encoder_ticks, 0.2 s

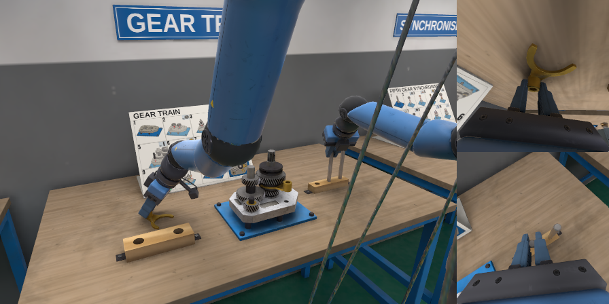R joints 2 -9 105 -15 -62 -155, 504 -280 132, 55 -24 -80, -41 -91 0, 13. L joints 3 15 58 -32 -55 66, 577 337 26, 33 45 -83, -81 59 0, 24. Torso joints 836. Base. Camera -225 417 493, 86 -37 -35, -40 -92 -1
2071,1948,3238,1881,1348,284,13,2078,2222,2704,1679,1424,2799,24,836,0,0,2048

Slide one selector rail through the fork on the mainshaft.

2071,1948,3275,1885,1312,274,0,2079,2222,2705,1680,1423,2799,0,836,0,0,2048
